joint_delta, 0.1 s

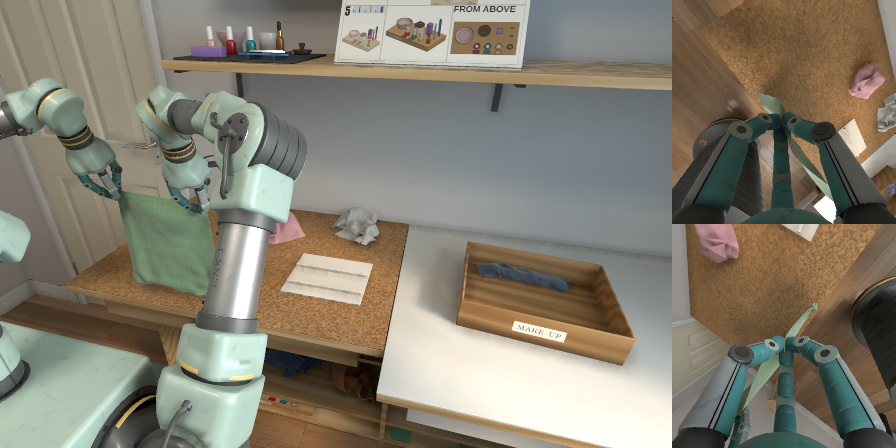R joints 143 5 -114 83 -75 81 47, 503 60 309, 37 14 -92, -93 8 -36, 0, tips 0 -7 147, 6 5 147, -5 6 148. L joints 141 45 -112 96 -110 110 7, 514 296 310, 38 8 -92, 92 -6 38, 0, tips 0 5 148, 5 -7 147, -6 -8 148. Torso joints 217. Base. Camera -141 -421 666, 85 22 -47, 25 -97 1

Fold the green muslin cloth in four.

R506530499541500471591503t500514493i485489489m515488489 L476475509472502465451504t500485492i487511490m516514489 B500500500
